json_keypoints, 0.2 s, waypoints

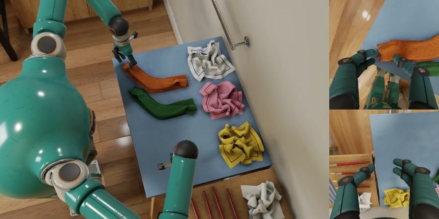R 429 -237 880, -1 0 -100, -1 100 0, 40, tips 0 -29 145, 12 28 147, -12 28 147. L 355 304 799, 5 -7 -100, 52 -85 8, 40, tips 0 29 146, 12 -28 147, -12 -28 146. Base. Camera 228 -532 2180, 15 38 -91, 96 -27 5
{"right": {"points": [430.0, -237.7, 1000.4, 429.2, -267.3, 880.2, 428.9, -207.1, 880.5], "thumb": [0.0, -29.2, 145.2], "index": [11.5, 28.2, 146.7], "middle": [-11.5, 27.9, 147.0]}, "left": {"points": [349.7, 311.8, 918.8, 371.0, 278.4, 801.6, 339.9, 329.6, 796.7], "thumb": [0.0, 29.2, 145.8], "index": [11.5, -27.8, 146.6], "middle": [-11.5, -28.2, 146.4]}, "base": [0.0, 0.0, 0.000]}

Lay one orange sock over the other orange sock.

{"right": {"points": [430.2, -237.7, 1000.5, 429.4, -267.4, 880.4, 429.1, -207.1, 880.6], "thumb": [0.0, -29.9, 144.9], "index": [11.5, 28.8, 146.5], "middle": [-11.5, 28.1, 146.9]}, "left": {"points": [349.5, 311.7, 917.8, 370.8, 278.1, 800.6, 339.7, 329.6, 795.7], "thumb": [0.0, 29.3, 145.6], "index": [11.5, -28.8, 146.6], "middle": [-11.5, -27.8, 147.1]}, "base": [-0.1, 0.0, 0.000]}
